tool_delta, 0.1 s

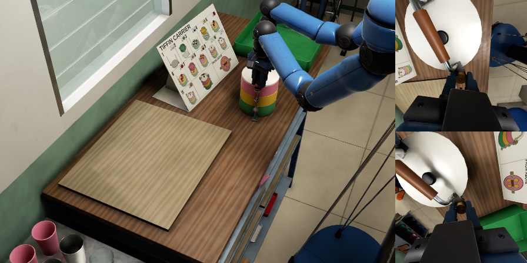R 271 1085 1617, 0 100 0, -72 0 70, 25. L 235 1086 1442, 0 100 0, 72 0 -70, 25. Base. Camera 2122, 0 68 73, 100 0 0

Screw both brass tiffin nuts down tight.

R500500499500500527515 L500498499500500527515 B500500500
